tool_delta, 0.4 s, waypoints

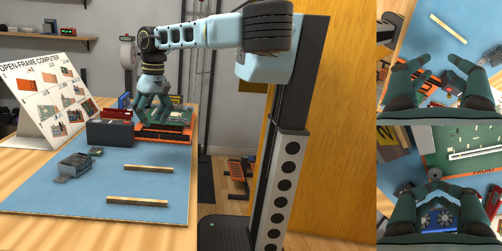R -181 342 1183, -9 100 2, -24 -1 -97, 0, tips 18 -5 126, 19 1 125, -19 4 127, -19 -5 126. L -88 254 715, 0 100 0, -86 0 -51, 30, tips 19 23 131, 19 -23 131, -19 -23 131, -19 23 131. Base. Camera 396, 2 35 94, 100 -6 0

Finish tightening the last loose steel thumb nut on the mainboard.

R503501500500500500529t501482506i500523506m500519504r500481505 L501500500500500500501t500501500i500499500m500501500r500499499 B500500500
